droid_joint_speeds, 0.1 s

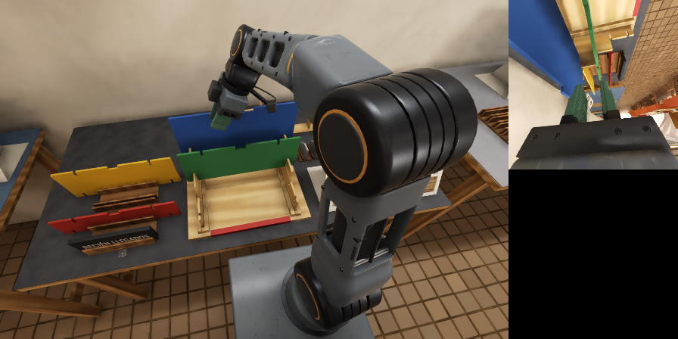R joints -12 8 102 30 68 89, 457 171 325, -2 47 -88, -100 -3 0, 24. Torso joints 462. Base. Camera 12 155 720, 57 -10 -81, -17 -99 0

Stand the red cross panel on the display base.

[-0.54, -0.03, 0.29, -0.01, -0.47, 0.37, 0.75, 0.000, 0.000, 0.000, 0.00]
